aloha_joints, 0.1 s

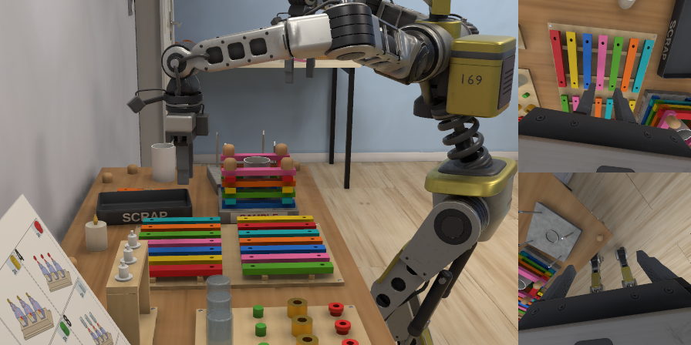R joints 103 20 -85 97 -76 98 -101, 402 -30 243, 0 0 -100, 0 -100 0, 110. L joints 16 106 -32 81 108 -78 8, 310 614 148, 0 -1 -100, 43 -90 1, 32. Torso joints 374. Base. Camera -416 1614 509, 48 -83 -28, -87 -50 1
[0.282, 1.846, -0.563, 1.411, 1.887, -1.357, 0.139, 0.29, 1.802, 0.351, -1.478, 1.700, -1.330, 1.710, -1.765, 1.00, 0.374, 0.000, 0.000, 0.000]

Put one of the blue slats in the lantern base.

[0.261, 1.784, -0.584, 1.276, 1.865, -1.341, 0.100, 0.29, 1.803, 0.350, -1.478, 1.699, -1.330, 1.710, -1.765, 1.00, 0.374, 0.000, 0.000, 0.000]
